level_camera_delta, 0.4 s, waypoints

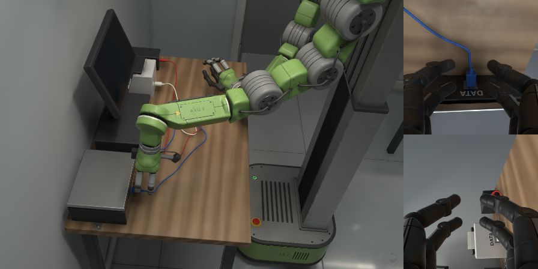R 83 965 1262, -60 2 80, 1 100 -2, 25, tips 18 -21 147, 18 20 146, -18 20 146, -18 -21 147. L -113 1017 745, -12 99 -8, -3 -9 -100, 42, tips 19 29 147, 18 -29 147, -18 -29 147, -18 29 147. Base. Camera 1086, 4 73 68, 100 -6 0

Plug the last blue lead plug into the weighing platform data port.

R500500500500500500501t500499500i500501500m500500500r500500500 L508480499500500500501t500500500i500500500m500500499r500500500 B500500500
